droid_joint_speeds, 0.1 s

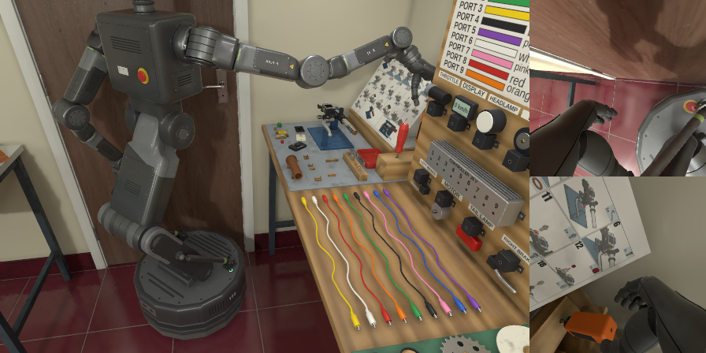R joints 63 48 -2 39 -9 -74 -1, 458 -778 1081, -36 -34 -87, 69 -72 -1, 60, tips 15 9 125, 21 84 126, 4 84 126, -12 85 122, -27 87 109. L joints -44 6 1 76 4 -39 89, -70 257 531, -11 -55 -83, 5 -84 54, 96, tips 15 12 123, 21 -106 124, 4 -106 125, -13 -107 122, -28 -104 102. Torso joints 384. Base. Camera -747 -973 1484, 69 49 -54, 58 -82 0

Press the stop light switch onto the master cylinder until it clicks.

[0.01, 0.00, 0.00, 0.01, 0.00, -0.01, -0.01, 0.37, 0.000, 0.000, 0.000, 0.000, 0.000, 0.000, 0.000, 0.000, 0.000, 0.000, 0.000, 0.000, 0.000, 0.000, 0.000, 0.00, 0.00, 0.00, 0.00, 0.00, 0.00, 0.00, 0.00, 0.000, 0.000, 0.000, 0.000, 0.000, 0.000, 0.000, 0.000, 0.000, 0.000, 0.000, 0.000, 0.000, 0.000, 0.000, 0.000, 0.000, 0.000, 0.00]
